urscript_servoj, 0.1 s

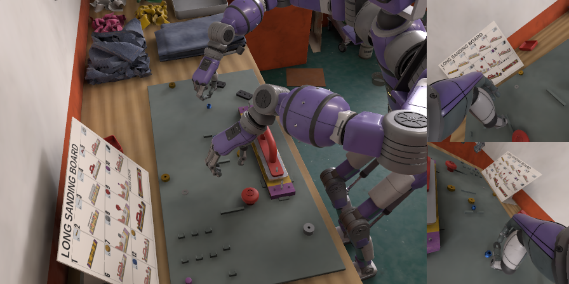R joints 108 64 -91 97 91 -40 -12, 561 -246 57, 5 3 -100, 75 66 5, 7, tips 18 31 107, 18 60 108, 6 44 64, -10 42 57. L joints 137 49 -109 109 65 -64 68, 573 171 160, 0 0 -100, -100 0 0, 45, tips 15 -17 125, 21 -77 125, 4 -77 125, -13 -77 122. Torso joints 393. Base. Camera 695 855 915, -9 -71 -70, -98 19 -7
servoj([1.8798, 1.1245, -1.5882, 1.6910, 1.5904, -0.6942, -0.2145]) # right
rq_move(237) # right
set_thumb([0.018, 0.031, 0.107]) # right
set_index([0.018, 0.060, 0.108]) # right
set_middle([0.006, 0.044, 0.064]) # right
set_ring([-0.010, 0.042, 0.057]) # right
servoj([2.3857, 0.8581, -1.8980, 1.9026, 1.1306, -1.1122, 1.1847]) # left
rq_move(134) # left
set_thumb([0.015, -0.017, 0.125]) # left
set_index([0.021, -0.077, 0.125]) # left
set_middle([0.004, -0.077, 0.125]) # left
set_ring([-0.013, -0.077, 0.122]) # left
set_torso([0.393])
set_base([0.000, 0.000, 0.0000])

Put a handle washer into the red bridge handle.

servoj([1.8999, 1.1353, -1.6059, 1.9019, 1.3368, -0.7138, 0.1493]) # right
rq_move(255) # right
set_thumb([0.017, 0.033, 0.105]) # right
set_index([0.019, 0.055, 0.106]) # right
set_ring([-0.010, 0.041, 0.058]) # right
servoj([2.3848, 0.8570, -1.8985, 1.9019, 1.1292, -1.1116, 1.1857]) # left
rq_move(133) # left
set_thumb([0.015, -0.016, 0.125]) # left
